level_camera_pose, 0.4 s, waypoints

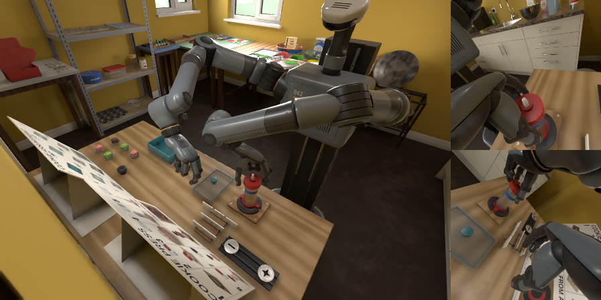R -120 511 517, -14 98 -16, 78 1 -63, 60, tips 17 9 124, 27 85 125, 6 85 124, -13 40 67. L 101 524 500, 4 94 -33, -100 1 -8, 72, tips 17 -2 123, 28 -91 125, 6 -91 125, -13 -40 67. Base. Camera 647, 1 62 79, 100 -2 0
R470628379486598484578501437060t500500500i500500500m500500500r500500500 L525631375504594467400501492072t500500500i500500500m500500500r500500500 B500500500

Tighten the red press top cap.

Rm500501500 L525628373501600498411500455072t500499500
